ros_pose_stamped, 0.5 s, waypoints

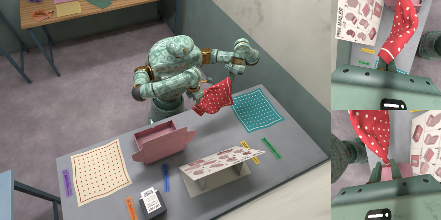R 493 -48 1152, 7 25 -97, 99 11 9, 25. L 475 171 1178, 38 -34 -86, -91 0 -41, 2. Base. Camera 1017 -471 2039, -50 22 -84, 39 92 1
right_pose: {position: {x: 0.4926, y: -0.0481, z: 1.1516}, orientation: {x: -0.659, y: -0.741, z: -0.116, w: 0.058}}
right_gripper: {position: 0.0252}
left_pose: {position: {x: 0.4750, y: 0.1710, z: 1.1780}, orientation: {x: -0.656, y: 0.706, z: -0.266, w: 0.024}}
left_gripper: {position: 0.0018}
base: {forward: 0.0000, left: 0.0000, turn_left: 0.000}

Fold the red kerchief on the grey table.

right_pose: {position: {x: 0.4814, y: -0.0627, z: 1.1361}, orientation: {x: -0.659, y: -0.729, z: -0.153, w: 0.102}}
right_gripper: {position: 0.0465}
left_pose: {position: {x: 0.4756, y: 0.1719, z: 1.2007}, orientation: {x: -0.657, y: 0.706, z: -0.261, w: 0.042}}
left_gripper: {position: 0.0003}
base: {forward: -0.0001, left: -0.0001, turn_left: 0.000}
